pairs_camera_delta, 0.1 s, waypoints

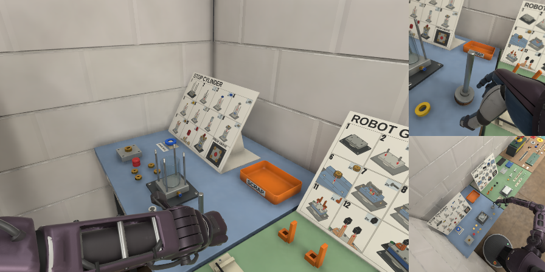R -9 218 536, -26 62 74, 84 -24 49, 44, tips 13 0 104, 13 77 105, 6 37 62, -8 34 55, -18 33 50. Base. Camera 1328, -1 -90 -44

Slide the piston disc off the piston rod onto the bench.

position x=+9 y=+1 z=+21 rotation rx=-0.1 ry=+0.1 rz=-0.1 grip=-1 thumb thumb_x=+0 thumb_y=+0 thumb_z=+0 index index_x=+0 index_y=+0 index_z=+0 middle middle_x=+0 middle_y=+0 middle_z=+0 ring ring_x=+0 ring_y=-1 ring_z=+0 little little_x=+0 little_y=+0 little_z=-1 | base forward=+0 left=+0 turn_left=+0.0
